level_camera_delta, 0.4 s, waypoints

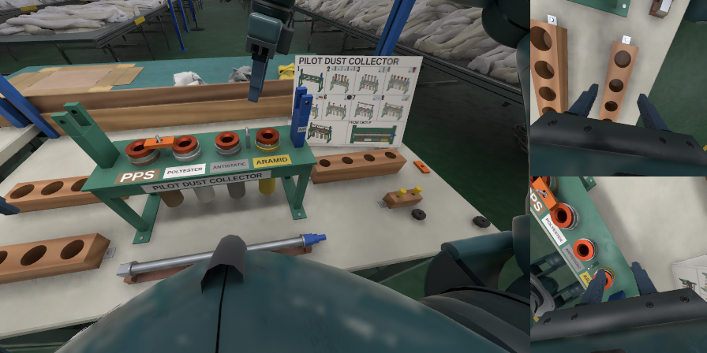R -19 158 386, -22 97 -4, 13 7 99, 47. L -472 286 132, 0 100 1, 16 1 -99, 70. Base. Head -10 48. Camera 449, 0 75 67, 100 0 0

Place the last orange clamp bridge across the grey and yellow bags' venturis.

R637499550492546491500 L500500500 B500500500
